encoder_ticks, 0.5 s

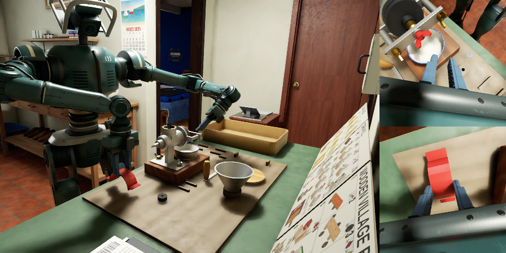R joints 88 26 -102 95 -93 77 -122, 459 -83 89, 0 0 -100, -19 98 0, 39. L joints 62 60 -64 78 -60 96 -119, 439 299 147, -29 -63 -72, -74 63 -24, 22. Torso joints 467. Base. Camera 1147 -465 450, -68 68 -27, 70 71 3
3046,2347,884,3128,987,2923,665,39,2754,2728,1322,2932,1363,3141,695,22,467,0,0,2048

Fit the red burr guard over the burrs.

3120,2417,925,3296,1038,2990,752,34,2754,2728,1322,2930,1362,3141,694,22,467,0,0,2048
